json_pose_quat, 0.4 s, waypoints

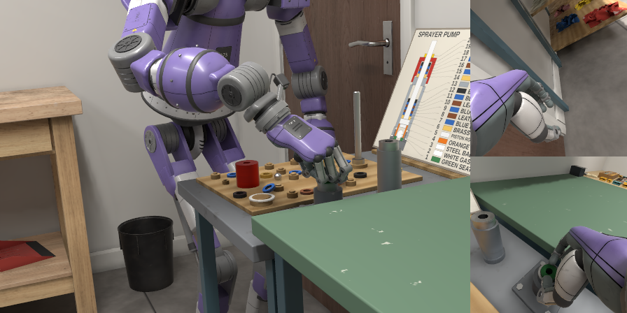R 650 -245 831, -3 39 -92, 100 5 -1, 12, tips 17 27 106, 18 64 108, 6 44 67, -10 42 59. L 197 277 435, 0 0 -100, -100 1 0, 34, tips 15 -22 124, 21 -72 125, 4 -71 126, -12 -72 122. Base. Camera 1365 -990 1121, -78 59 -22, 62 78 -7
{"right": {"position": [0.650, -0.245, 0.831], "rotation": [0.145, -0.675, -0.711, -0.134], "gripper": 0.012, "thumb": [0.017, 0.027, 0.106], "index": [0.018, 0.064, 0.108], "middle": [0.006, 0.044, 0.067], "ring": [-0.010, 0.042, 0.059]}, "left": {"position": [0.197, 0.277, 0.435], "rotation": [0.000, -0.705, 0.709, 0.001], "gripper": 0.034, "thumb": [0.015, -0.022, 0.124], "index": [0.021, -0.072, 0.125], "middle": [0.004, -0.071, 0.126], "ring": [-0.012, -0.072, 0.122]}, "base": [0.000, 0.000, 0.000]}

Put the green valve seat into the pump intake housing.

{"right": {"rotation": [0.146, -0.675, -0.711, -0.134], "gripper": 0.016, "thumb": [0.017, 0.023, 0.106], "index": [0.018, 0.066, 0.108]}, "left": {"position": [0.198, 0.276, 0.435], "rotation": [-0.001, -0.707, 0.707, 0.000], "thumb": [0.015, -0.023, 0.124], "index": [0.021, -0.071, 0.126], "middle": [0.004, -0.072, 0.125], "ring": [-0.012, -0.073, 0.122]}}
